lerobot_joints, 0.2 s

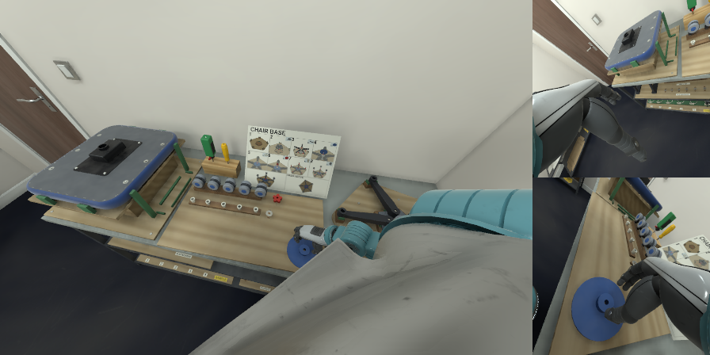R joints -45 33 3 124 24 -37 2, 220 -303 77, 0 0 -100, 97 26 0, 50, tips 15 14 124, 21 79 125, 4 79 125. L joints -8 54 30 129 58 -88 17, 366 422 349, 0 0 -100, -100 0 0, 96, tips 15 12 123, 21 -106 124, 4 -106 125. Torso joints 445. Base. Head -34 48. Camera 95 -44 720, 55 -37 -74, -56 -83 0
{"right_j1.pos": -45.0, "right_j2.pos": 32.8, "right_j3.pos": 3.2, "right_j4.pos": 124.1, "right_j5.pos": 24.1, "right_j6.pos": -37.1, "right_j7.pos": 1.6, "right_grip.pos": 52, "right_thumb_x.pos": 14.8, "right_thumb_y.pos": 14.1, "right_thumb_z.pos": 124.2, "right_index_x.pos": 20.8, "right_index_y.pos": 79.4, "right_index_z.pos": 125.4, "right_middle_x.pos": 3.8, "right_middle_y.pos": 79.0, "right_middle_z.pos": 124.9, "left_j1.pos": -8.0, "left_j2.pos": 54.1, "left_j3.pos": 30.2, "left_j4.pos": 129.4, "left_j5.pos": 57.6, "left_j6.pos": -88.4, "left_j7.pos": 16.7, "left_grip.pos": 100, "left_thumb_x.pos": 15.2, "left_thumb_y.pos": 12.0, "left_thumb_z.pos": 123.1, "left_index_x.pos": 21.2, "left_index_y.pos": -105.7, "left_index_z.pos": 124.2, "left_middle_x.pos": 4.1, "left_middle_y.pos": -106.2, "left_middle_z.pos": 125.3, "t1.pos": 444.6, "forward.pos": 0.0, "left.pos": 0.0, "turn_left.pos": 0.0, "pan.pos": -34.1, "tilt.pos": 48.0}

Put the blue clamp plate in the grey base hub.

{"right_j1.pos": -42.1, "right_j2.pos": 31.7, "right_j3.pos": -0.1, "right_j4.pos": 117.2, "right_j5.pos": 23.6, "right_j6.pos": -32.6, "right_j7.pos": -0.1, "right_grip.pos": 52, "right_thumb_x.pos": 14.7, "right_thumb_y.pos": 14.2, "right_thumb_z.pos": 124.3, "right_index_x.pos": 20.8, "right_index_y.pos": 79.6, "right_index_z.pos": 125.4, "right_middle_x.pos": 3.8, "right_middle_y.pos": 79.1, "right_middle_z.pos": 124.9, "left_j1.pos": -8.0, "left_j2.pos": 54.1, "left_j3.pos": 30.2, "left_j4.pos": 129.5, "left_j5.pos": 57.6, "left_j6.pos": -88.4, "left_j7.pos": 16.7, "left_grip.pos": 100, "left_thumb_x.pos": 15.2, "left_thumb_y.pos": 12.0, "left_thumb_z.pos": 123.1, "left_index_x.pos": 21.2, "left_index_y.pos": -105.7, "left_index_z.pos": 124.2, "left_middle_x.pos": 4.1, "left_middle_y.pos": -106.2, "left_middle_z.pos": 125.3, "t1.pos": 444.6, "forward.pos": 0.0, "left.pos": 0.1, "turn_left.pos": 0.0, "pan.pos": -34.0, "tilt.pos": 48.0}
